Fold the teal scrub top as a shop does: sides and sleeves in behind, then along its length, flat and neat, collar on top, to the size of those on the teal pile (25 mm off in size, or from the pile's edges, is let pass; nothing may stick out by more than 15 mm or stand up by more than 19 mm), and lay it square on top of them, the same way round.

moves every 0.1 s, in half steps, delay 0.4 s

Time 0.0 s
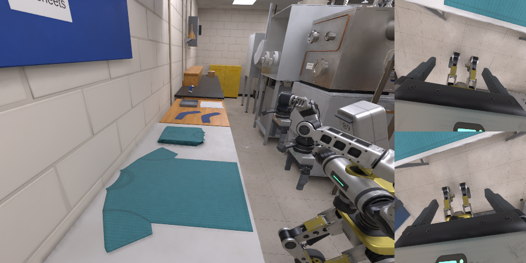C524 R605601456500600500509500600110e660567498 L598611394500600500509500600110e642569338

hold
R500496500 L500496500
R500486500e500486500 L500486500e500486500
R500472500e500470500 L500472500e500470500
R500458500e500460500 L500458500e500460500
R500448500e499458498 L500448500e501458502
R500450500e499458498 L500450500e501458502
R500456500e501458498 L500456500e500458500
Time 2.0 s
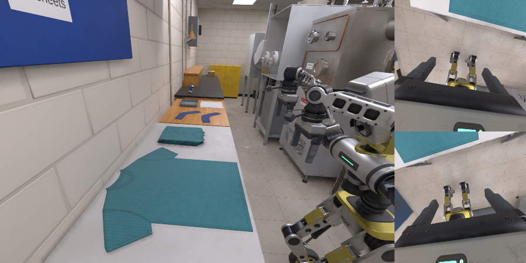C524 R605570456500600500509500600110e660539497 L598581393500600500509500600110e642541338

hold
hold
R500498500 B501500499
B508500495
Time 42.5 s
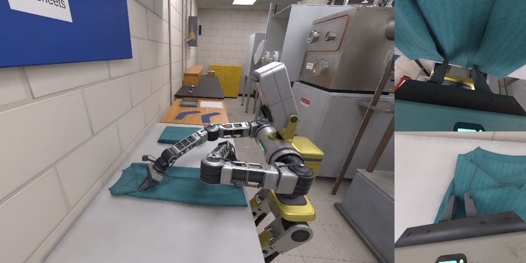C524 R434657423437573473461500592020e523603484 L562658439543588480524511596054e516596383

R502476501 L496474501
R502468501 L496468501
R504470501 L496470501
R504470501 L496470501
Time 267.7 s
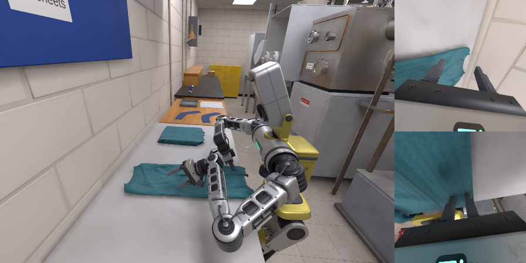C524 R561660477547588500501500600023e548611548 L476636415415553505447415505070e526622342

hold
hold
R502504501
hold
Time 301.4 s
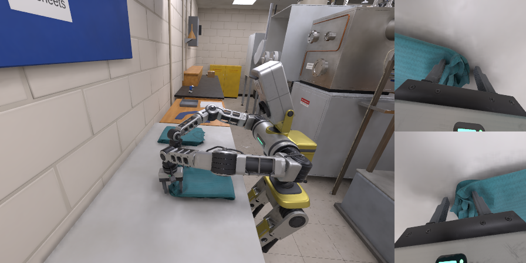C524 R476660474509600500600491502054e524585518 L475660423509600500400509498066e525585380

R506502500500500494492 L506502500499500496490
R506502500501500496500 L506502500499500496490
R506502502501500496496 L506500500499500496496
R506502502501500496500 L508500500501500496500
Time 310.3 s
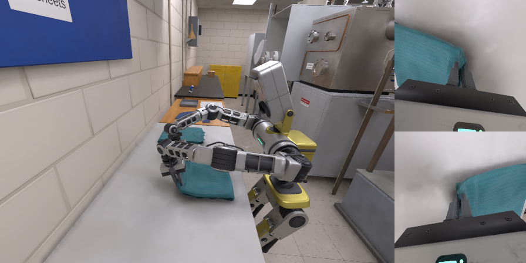C524 R483648474529596500596471501006e524582516 L483647423528596500404528499009e525581381

R521434500500500508500 L519436499500500508500
R521432500500500508500 L521434498502500509500
R521434500502500509500e525454514 L521434498499500510500
R523434500501500511500 L523434500499500510500
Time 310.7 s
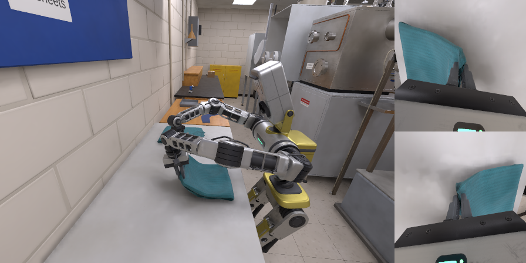C524 R486636474524597500597476501006e527574520 L486636423524597500403524499009e528574377

R525434499500500513500 L525434501499500512500e531454486
R527434500499500512500 L525434499500500513500
R527434502500500513500 L525434499500500513500
R523434500500500513500 L523432500500500513500
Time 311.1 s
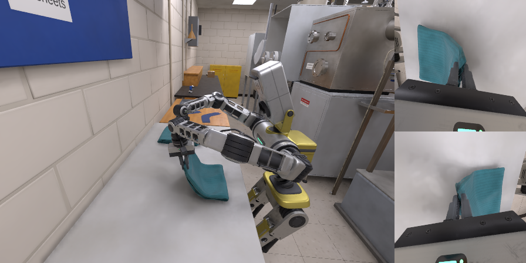C524 R490622474517599500599483501006e532565525 L491622423517599500401517499009e533565372

R521432500500500513500 L521432500499500512500
R519432499500500513500 L519432499499500512500
R516434501500500513500e530466503 L517434499500500513500
R515438500500500513500 L515438498500500513500
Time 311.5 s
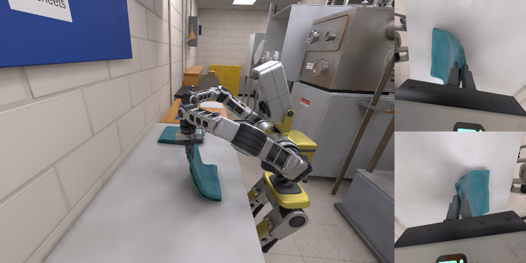C524 R496608474507600500600493500006e539557529 L496608423507600501400507499009e540556368

R515440500501500511500 L515440500499500512500
R512444501499500510500 L512444501499500512500e526472505
R510446501499500510500 L510448501499500510500e526474505
R508450500501500511500 L508450500499500510500
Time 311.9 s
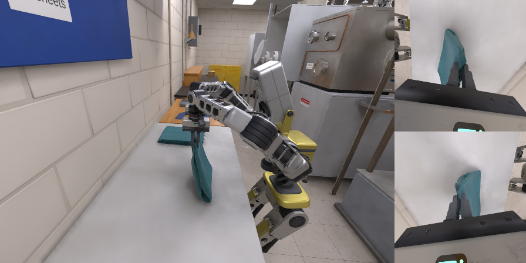C524 R500595474499600500600501501006e545550530 L500595423499600500400499499009e546550367

R509454498502500509500 L507454498499500510500
R506458500500500508500 L507458498499500510500
R506460500500500508500 L506458500500500508500
R506462502500500508500 L506460502500500508500
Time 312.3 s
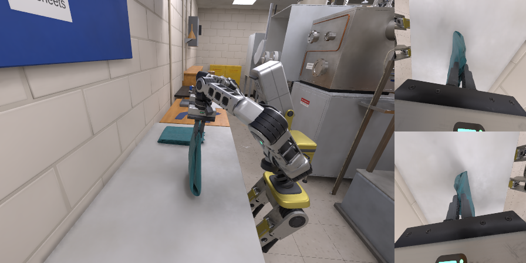C524 R503581474489599499599511500006e550545530 L503581423489599500401489499009e551545367

R504464499502500509500 L504464501500500508500
R504466501502500507500 L504468499500500508500
R504470501500500506500 L504470499500500506500
R502476501e514488496 L502476499
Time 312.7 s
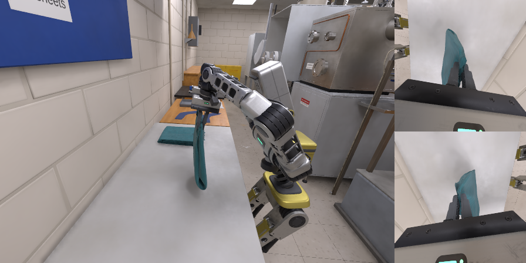C524 R504571474483598500598517500006e553542529 L505571423482598500402482499009e554541368

R502482501501500504500e512490495 L500484500499500504500
L500492500
hold
hold
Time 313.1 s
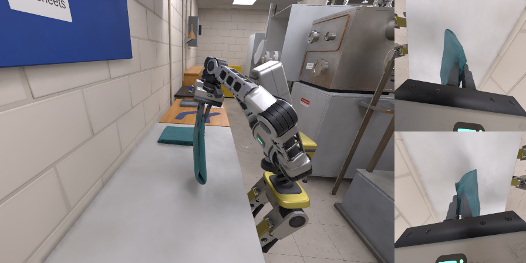C524 R505564474478597500597522501006e555540528 L506564423477597500403477499009e557539369

hold
hold
hold
hold
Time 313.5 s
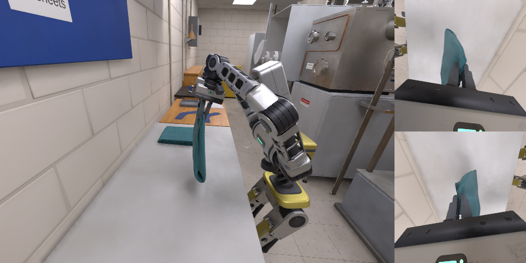C524 R505562474476597500597524501006e557538527 L506562423476597500403476500009e557539370

hold
hold
hold
hold
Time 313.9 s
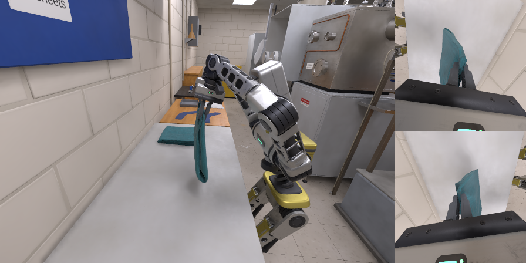C524 R505562474476597500597524501006e557538527 L506562423476597500403476500009e557539370

hold
B496500497
B487500490
R502498501 B476500481
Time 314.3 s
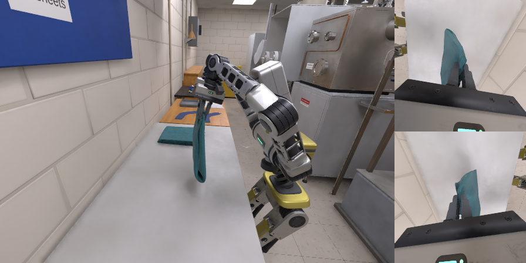C524 R505562474476597500597524501006e557538527 L506562423476597500403476500009e557539370

R506496502 B464501471
B454502462
R504498501 L504498501 B446502455
R504498501 B440503451
B436503448
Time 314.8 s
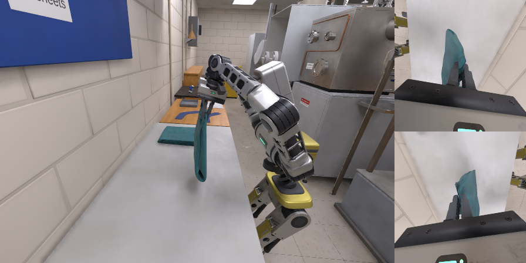C524 R511562477476597501597524498006e564538529 L510562426476597501403476502009e560539371

B434503446
B435503446
B439503449
L498500499 B444503454
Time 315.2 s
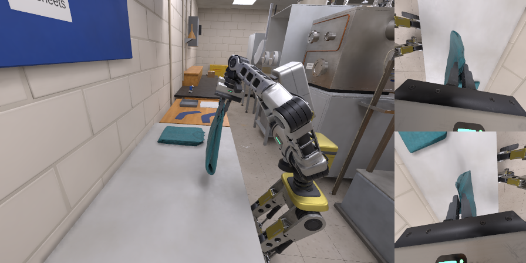C524 R538562488476597504596524486006e597538533 L530562438476597503404476515009e573539377

B452502461
B461501468
B472501477
L496502499 B484500486
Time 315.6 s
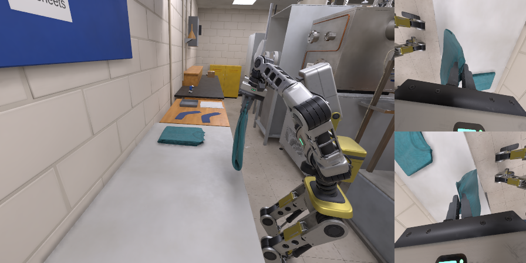C524 R573562497477597508592524470006e638538532 L558562448477597507408476530009e590538382

R494500498 B495500494
B502500494
R498502501 B504500488
B504500478
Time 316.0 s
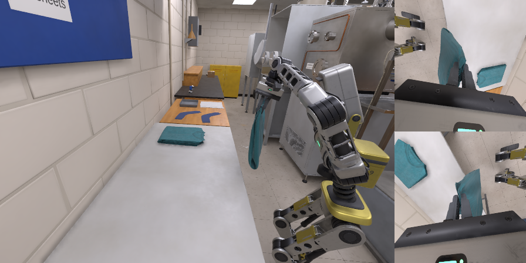C524 R596562499478597510589524461006e664538528 L575562453477597510411475539009e601538383

B505500470
B507500462
R499500502 B508499455
L499500502 B509499448
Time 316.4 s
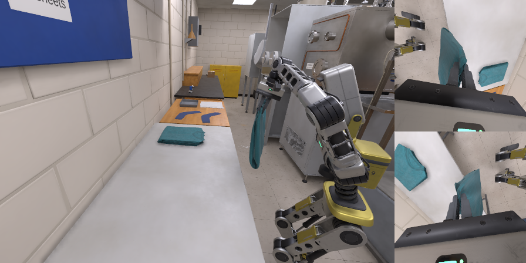C524 R597562501478597511588524459006e667538527 L576562455478597510412476541009e600539385

L501498502500502500500 B510499442
B512499436
L500500500 B513499431
B514499427
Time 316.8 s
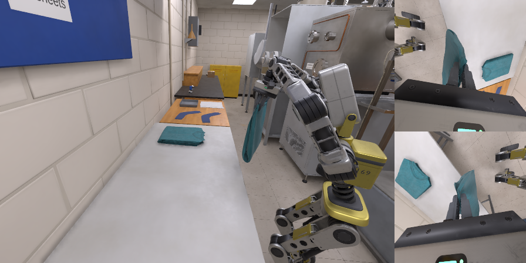C524 R603562511480597513583524450006e674538530 L576562467479597513417476550009e592539395

R502500501500502500500 B514499423
B515499420
B515499418
B516499417
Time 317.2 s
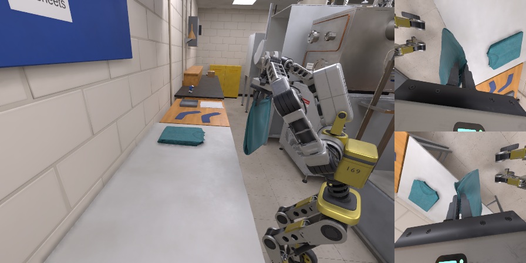C524 R613562525482597516574524437006e688538532 L579562486482597516427476563009e582539415

B516499416
R502498501 B516499416
B515499418
B515499420
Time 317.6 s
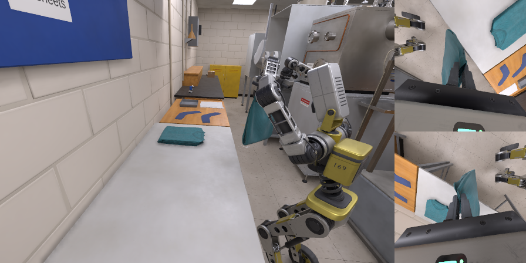C524 R633562543487597520554524419006e706538531 L591562515487597520446476580009e575539442

R501500498500500500500 B514499422
B514499426
B513499430
B512499435
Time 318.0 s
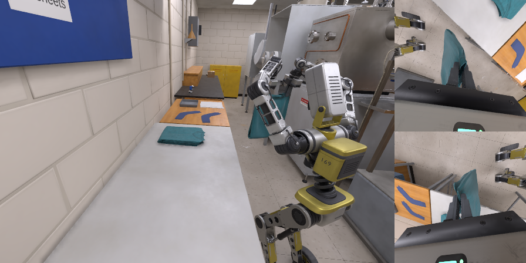C524 R656562556492597523533524409006e724538525 L608562538492597523467476591009e575539472

B511499441
B510500447
B509500453
R498500501 L498500499 B507500460
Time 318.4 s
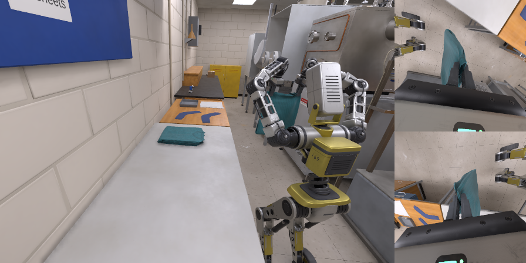C524 R679562561497597524511524404006e738539517 L628562555497597524489476596009e581539498

B506500468
B505500476
R498498499 B503500485
L496500499 B501500493
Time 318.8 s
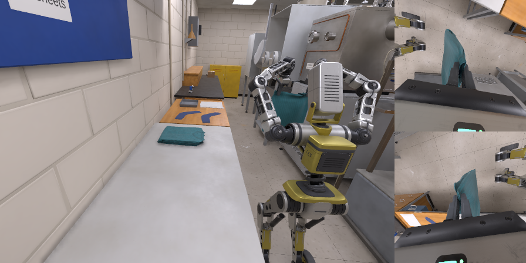C524 R694562562501597524497524403006e747539508 L643562563501597524503476597009e589539515

B505500498
L498498499500500500500 B515500500
B529500500
B542500499
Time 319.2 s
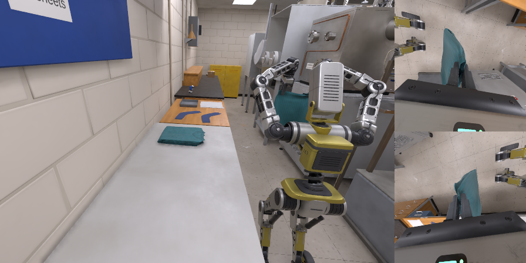C524 R703562562503597524488524404006e750539504 L652562567503597524512476596009e593539523

B552500499
B559500499
B562500499
B562500499
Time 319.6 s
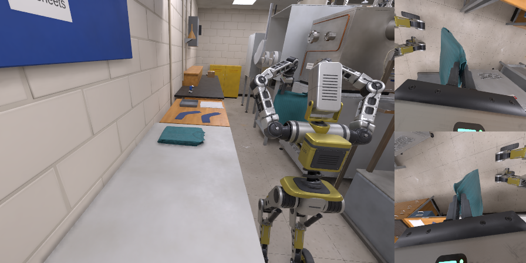C524 R704562567503597524488524404006e751538510 L653562573503597524512475596009e594539529

R500500500 B559500499
B553500499
B543500499
B532500500
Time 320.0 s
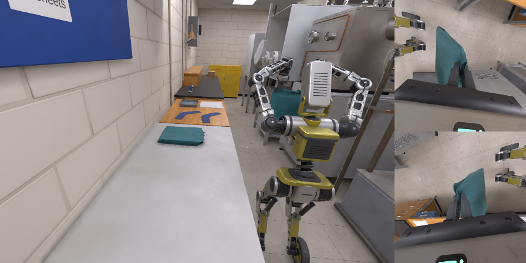C524 R707562588503597524488524404006e754538534 L656562594503597524512476596009e597539554

B518500500
B506500501
B501500505
B503500512
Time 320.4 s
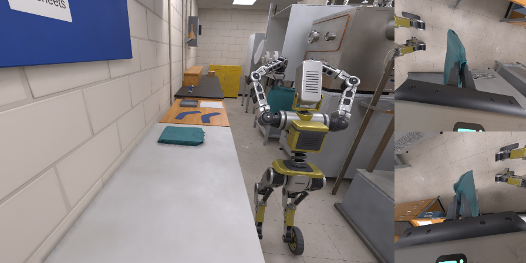C524 R711562615503597524487524404006e757538557 L660562621503597524513476596009e600539577

B507500519
B510500526
L498500499 B512500533
R498500499500498500500 B513500540
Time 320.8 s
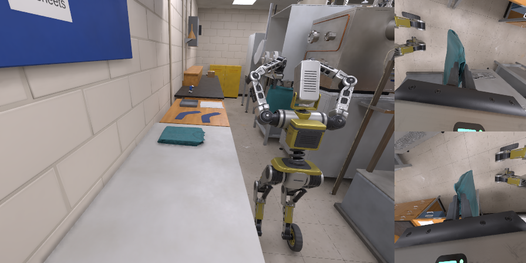C524 R711562619503597524487524404006e757538562 L660562626503597524512476596009e601539581

B515500546
L498500501 B518501552
B520501557
R498500501 L498500501500498500500 B521501563
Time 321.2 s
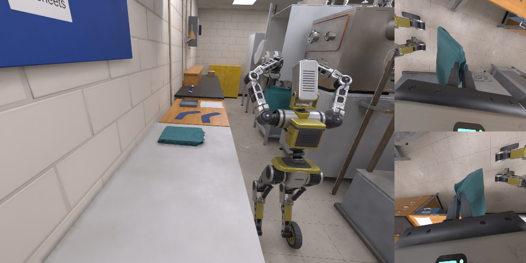C524 R705562624502597524494524403006e754538572 L654562627502597524506476597009e597539579

B522501567
B524502571
B526502575
B527502579
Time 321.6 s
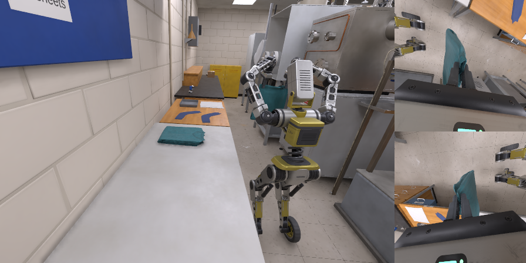C524 R690562635498597524508524403006e746539591 L639562630498597524492476597009e588539574

L498500499 B527502581
B527502583
B528502584
B528502585
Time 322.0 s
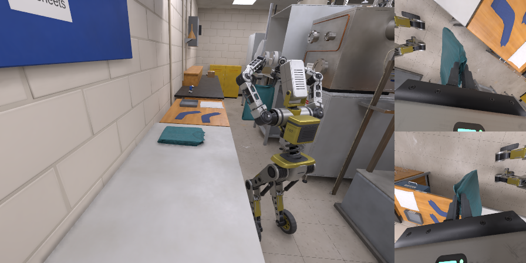C524 R662562647492597523531524408006e729539615 L614562631493597523469476592009e579539565

B529503585
B528503584
B528502583
B527502582
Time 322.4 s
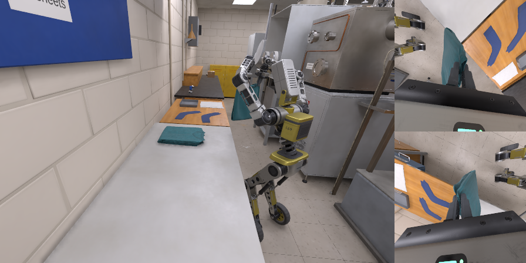C524 R631562652487597520552524418006e704539638 L588562625487597521448476582009e571539553

B527502580
B526502577
B525501573
B523501569
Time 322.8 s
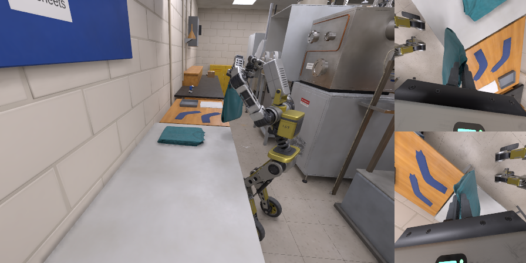C524 R603562650483597517569524432006e673539654 L567562614483597517431476568009e565539538

B521501565
B520501561
B519501555
B517501549
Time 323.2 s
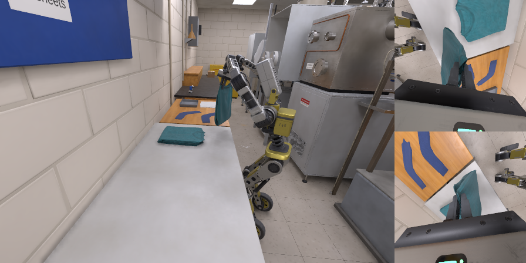C524 R571562640479597512585524452006e642539662 L546562596479597512416476548009e564539524

L502500501 B514501543
L502500501 B512501537
B510500530
R501500502 B508500523
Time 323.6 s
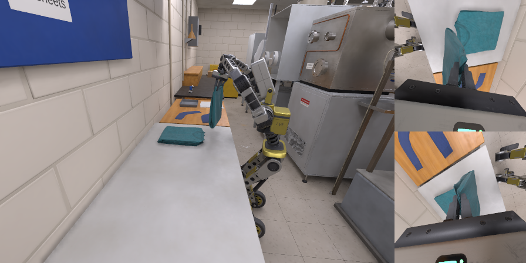C524 R551562628477597508592524469006e617539662 L534562580477597508408476532009e565539513

B505500516
L501498502 B503500509
R502498501 B504500503
B512500500
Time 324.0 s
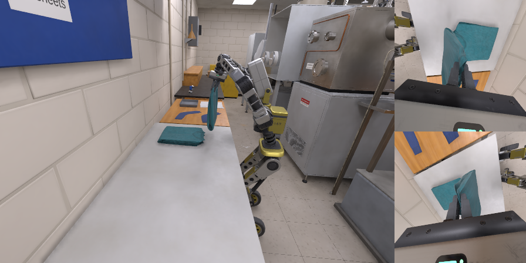C524 R539562619477597505595524479006e601539660 L529562570476597506405476521008e567539506

B521500499
B522500499
hold
hold
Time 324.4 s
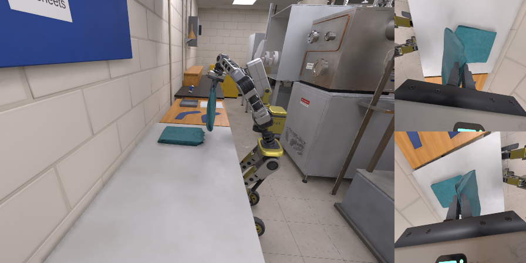C524 R536562617476597504595524482006e597539660 L527562567476597505405476518008e567539505

hold
hold
hold
hold
